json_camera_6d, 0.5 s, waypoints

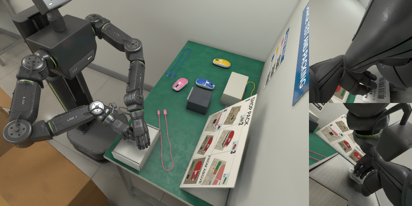R -105 157 889, 41 73 55, 75 7 -66, 18, tips 13 24 103, 19 52 104, 5 56 105, -8 34 52, -18 33 47. L -61 181 861, 18 84 51, -13 -50 86, 43, tips 13 -11 105, 18 -67 105, 3 -67 105, -10 -68 102, -23 -70 92. Base. Camera 1676, -1 -62 -78
{"right": {"position": [-0.105, 0.157, 0.889], "rotation": [0.520, -0.683, 0.513, 0.749, 0.075, -0.659], "gripper": 0.018, "thumb": [0.013, 0.024, 0.103], "index": [0.019, 0.052, 0.104], "middle": [0.005, 0.056, 0.105], "ring": [-0.008, 0.034, 0.052], "little": [-0.018, 0.033, 0.047]}, "left": {"position": [-0.061, 0.181, 0.861], "rotation": [-0.976, 0.219, -0.023, -0.131, -0.496, 0.858], "gripper": 0.043, "thumb": [0.013, -0.011, 0.105], "index": [0.018, -0.067, 0.105], "middle": [0.003, -0.067, 0.105], "ring": [-0.010, -0.068, 0.102], "little": [-0.023, -0.070, 0.092]}, "base": [0.000, 0.000, 0.000]}

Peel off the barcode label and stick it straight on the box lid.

{"right": {"position": [-0.117, 0.145, 0.885], "rotation": [0.520, -0.685, 0.510, 0.751, 0.083, -0.655], "gripper": 0.033, "thumb": [0.012, 0.018, 0.104], "index": [0.020, 0.068, 0.105], "middle": [0.005, 0.056, 0.105], "ring": [-0.008, 0.034, 0.055], "little": [-0.017, 0.033, 0.048]}, "left": {"position": [-0.063, 0.185, 0.863], "rotation": [-0.972, 0.235, -0.015, -0.130, -0.481, 0.867], "gripper": 0.048, "thumb": [0.016, -0.007, 0.105], "index": [0.018, -0.066, 0.105], "middle": [0.003, -0.067, 0.105], "ring": [-0.010, -0.068, 0.102], "little": [-0.023, -0.070, 0.092]}, "base": [0.000, 0.000, 0.000]}
